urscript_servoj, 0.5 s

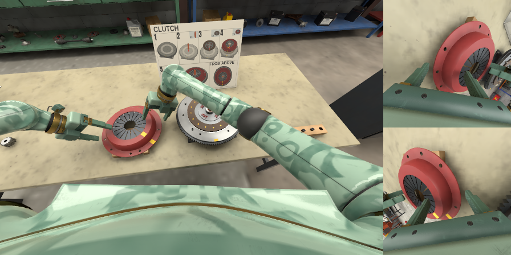R joints 60 -9 -63 63 97 -94 66, 437 168 61, -20 48 -85, 30 -80 -52, 85. L joints 51 92 -76 113 125 -48 -144, 357 376 60, 20 -50 -84, 31 -79 54, 85. Torso joints 350. Base. Camera 127 2 529, 49 1 -87, 2 -100 0
servoj([1.0547, -0.1484, -1.0990, 1.1001, 1.6942, -1.6439, 1.1462]) # right
rq_move(59) # right
servoj([0.8930, 1.6047, -1.3290, 1.9674, 2.1854, -0.8445, -2.5167]) # left
rq_move(59) # left
set_torso([0.350])
set_base([0.000, 0.000, 0.0000])

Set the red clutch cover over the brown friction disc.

servoj([1.0370, -0.1770, -1.1063, 1.0500, 1.6616, -1.6078, 1.1084]) # right
servoj([0.8792, 1.5686, -1.3369, 1.9567, 2.1396, -0.8135, -2.4985]) # left
